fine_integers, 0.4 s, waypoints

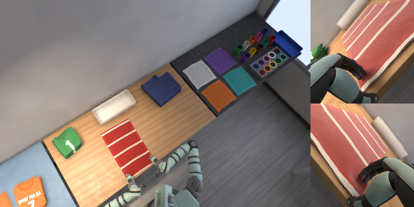R 484 -116 801, 7 0 -100, 99 10 7, 40, tips 13 13 104, 18 66 105, 3 66 105. L 483 112 802, 7 -1 -100, -99 10 -7, 40, tips 13 -13 104, 17 -65 106, 4 -66 105. Base. Camera 318 119 2662, 28 -28 -92, -61 -79 5
48395,-11574,80094,20719,22987,712,4049,1286,1304,10433,1798,6638,10469,330,6589,10487,48340,11202,80200,-20818,22918,-753,4005,1285,-1277,10446,1737,-6530,10561,372,-6554,10506,0,0,0

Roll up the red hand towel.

47595,-11529,80445,20942,23331,54,4032,1238,1263,10389,1802,6618,10468,334,6594,10492,47557,11117,80551,-21088,23210,-115,4001,1258,-1229,10419,1741,-6523,10563,356,-6622,10441,7,0,2
